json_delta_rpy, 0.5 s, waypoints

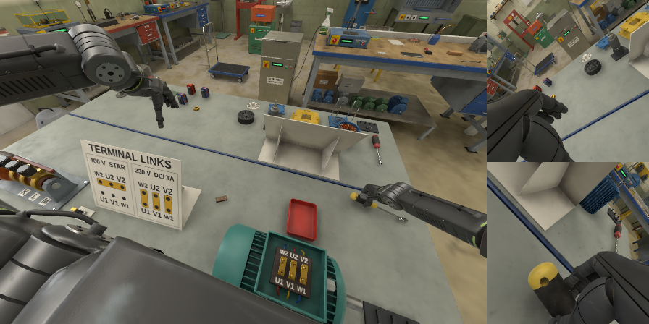R 605 -358 38, -6 -10 -99, 100 0 -6, 26, tips 11 14 105, 18 52 106, 3 54 104, -11 49 103, -23 47 92. L 444 370 405, 0 0 -100, -98 -21 0, 81, tips 13 10 103, 18 -89 104, 3 -90 105, -11 -90 102, -24 -88 86. Base. Camera 126 26 679, 61 21 -77, 33 -94 0

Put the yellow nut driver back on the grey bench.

{"right": {"position": {"x": -0.5, "y": 1.3, "z": -19.5}, "rotation": {"roll": 5.4, "pitch": -0.4, "yaw": -0.1}, "grip": 0.13, "thumb": {"thumb_x": 2.1, "thumb_y": 11.4, "thumb_z": -2.1}, "index": {"index_x": -1.1, "index_y": -6.0, "index_z": -2.0}, "middle": {"middle_x": -0.1, "middle_y": 0.4, "middle_z": 0.3}, "ring": {"ring_x": 0.9, "ring_y": -2.8, "ring_z": -0.9}}, "left": {"position": {"x": 0.0, "y": -0.2, "z": 0.0}}, "base": {"forward": -0.1, "left": 0.0, "turn_left": 0.0}}
